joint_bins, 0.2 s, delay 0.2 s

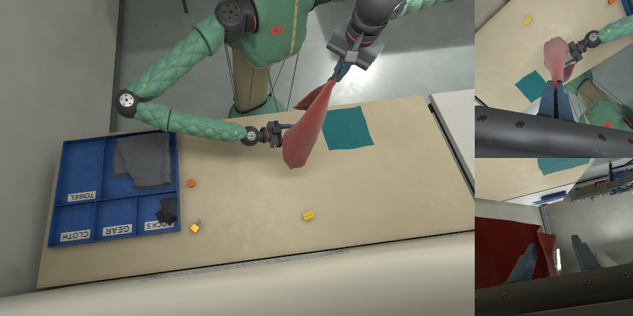R joints 74 77 -98 132 5 15 -117, 585 -183 246, 32 94 -14, -95 32 0, 56. L joints 121 9 -81 84 -61 102 -166, 651 -189 692, 1 -6 -100, -92 -38 1, 3. Torso joints 718. Base. Camera 942 -627 1237, -34 15 -93, 45 89 -2

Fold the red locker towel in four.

126 126 130 128 129 126 127 130 128 128 128 128 128 128 128 0 128 128 128 128
